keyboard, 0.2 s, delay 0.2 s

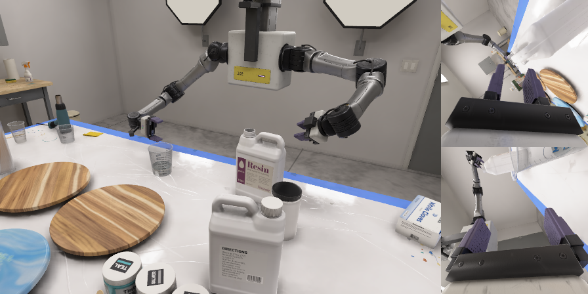R -316 529 1383, 84 14 -53, -12 99 7, 94. L 286 353 929, -47 47 75, -31 70 -64, 34. Base. Camera 691, 0 41 91, 100 -1 0

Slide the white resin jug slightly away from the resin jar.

L> d13 f25 w6 k4 j6
